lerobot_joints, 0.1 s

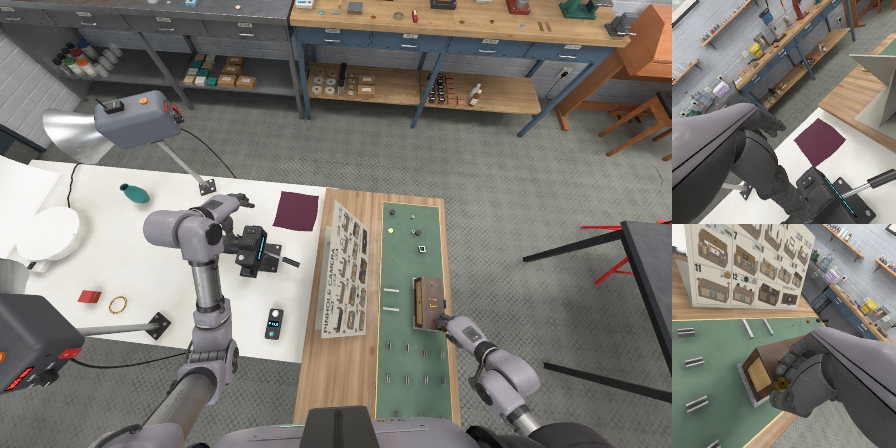R joints -63 39 118 29 -15 -10, 138 -364 112, 0 1 -100, 91 42 1, 24, tips 15 27 125, 22 66 125, 5 66 125, -11 40 66, -27 37 59. L joints 8 10 122 21 -94 -10, 481 270 319, 0 0 -100, -94 34 0, 96, tips 15 12 123, 26 -105 124, 5 -106 125, -16 -106 122, -40 -102 103. Torso joints 732. Base. Head -3 69. Camera 216 -3 939, 36 -2 -93, -5 -100 0
{"right_j1.pos": -62.6, "right_j2.pos": 38.8, "right_j3.pos": 118.3, "right_j4.pos": 29.0, "right_j5.pos": -15.0, "right_j6.pos": -9.7, "right_grip.pos": 25, "right_thumb_x.pos": 15.4, "right_thumb_y.pos": 27.1, "right_thumb_z.pos": 124.5, "right_index_x.pos": 22.1, "right_index_y.pos": 65.6, "right_index_z.pos": 125.3, "right_middle_x.pos": 5.0, "right_middle_y.pos": 66.3, "right_middle_z.pos": 125.2, "right_ring_x.pos": -11.3, "right_ring_y.pos": 40.2, "right_ring_z.pos": 66.2, "right_little_x.pos": -27.0, "right_little_y.pos": 37.4, "right_little_z.pos": 59.4, "left_j1.pos": 8.5, "left_j2.pos": 10.0, "left_j3.pos": 122.3, "left_j4.pos": 20.8, "left_j5.pos": -93.6, "left_j6.pos": -10.0, "left_grip.pos": 100, "left_thumb_x.pos": 15.0, "left_thumb_y.pos": 12.0, "left_thumb_z.pos": 123.1, "left_index_x.pos": 25.9, "left_index_y.pos": -105.4, "left_index_z.pos": 124.4, "left_middle_x.pos": 5.0, "left_middle_y.pos": -106.2, "left_middle_z.pos": 125.3, "left_ring_x.pos": -16.1, "left_ring_y.pos": -106.3, "left_ring_z.pos": 121.7, "left_little_x.pos": -39.7, "left_little_y.pos": -102.0, "left_little_z.pos": 103.2, "t1.pos": 732.3, "forward.pos": 0.0, "left.pos": 0.0, "turn_left.pos": 0.0, "pan.pos": -2.8, "tilt.pos": 68.7}

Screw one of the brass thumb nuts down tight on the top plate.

{"right_j1.pos": -62.7, "right_j2.pos": 39.1, "right_j3.pos": 118.0, "right_j4.pos": 28.5, "right_j5.pos": -15.0, "right_j6.pos": -8.8, "right_grip.pos": 16, "right_thumb_x.pos": 15.4, "right_thumb_y.pos": 32.1, "right_thumb_z.pos": 124.5, "right_index_x.pos": 22.1, "right_index_y.pos": 60.6, "right_index_z.pos": 125.3, "right_middle_x.pos": 5.0, "right_middle_y.pos": 61.3, "right_middle_z.pos": 125.2, "right_ring_x.pos": -11.5, "right_ring_y.pos": 40.2, "right_ring_z.pos": 65.6, "right_little_x.pos": -27.0, "right_little_y.pos": 37.4, "right_little_z.pos": 59.5, "left_j1.pos": 8.4, "left_j2.pos": 10.0, "left_j3.pos": 122.3, "left_j4.pos": 20.8, "left_j5.pos": -93.7, "left_j6.pos": -10.0, "left_grip.pos": 100, "left_thumb_x.pos": 15.0, "left_thumb_y.pos": 11.9, "left_thumb_z.pos": 123.1, "left_index_x.pos": 25.9, "left_index_y.pos": -105.4, "left_index_z.pos": 124.4, "left_middle_x.pos": 5.0, "left_middle_y.pos": -106.2, "left_middle_z.pos": 125.3, "left_ring_x.pos": -16.1, "left_ring_y.pos": -106.3, "left_ring_z.pos": 121.7, "left_little_x.pos": -39.7, "left_little_y.pos": -102.0, "left_little_z.pos": 103.2, "t1.pos": 732.1, "forward.pos": -0.2, "left.pos": -0.1, "turn_left.pos": 0.0, "pan.pos": -2.9, "tilt.pos": 68.7}
